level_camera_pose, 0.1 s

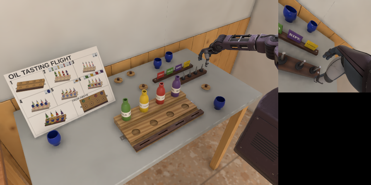R 388 679 1049, 1 100 0, -27 0 96, 59, tips 13 5 105, 20 76 106, 5 78 105, -8 34 56, -18 33 50. Base. Camera 766, 0 66 75, 100 0 0
R597670512501600500473500596059t500500500i500500500m500500500r500500500l500500500 B500500500

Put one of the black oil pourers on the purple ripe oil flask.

R597670512501600500473500596042t500510500i500493500m500488500l500500501
